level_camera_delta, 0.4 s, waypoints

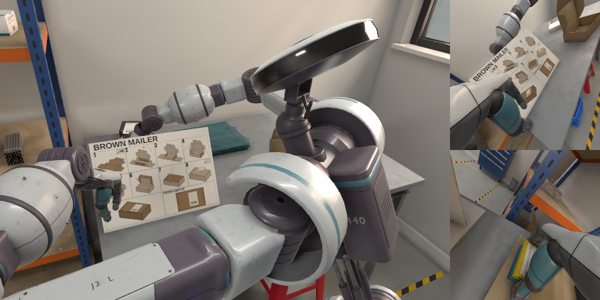R -378 772 1144, -3 99 10, -98 -2 -18, 106, tips 21 -5 154, 30 121 155, 6 121 155. L -290 626 697, 1 100 -1, -15 -1 -99, 13, tips 22 -34 153, 23 -82 155, 9 -54 93. Base. Camera 800, 3 51 86, 100 -6 0

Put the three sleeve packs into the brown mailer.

R500499501500500500475t500513500i500486500m500486500 L500500500500500500499t500500500i500500500m500500500 B500500500
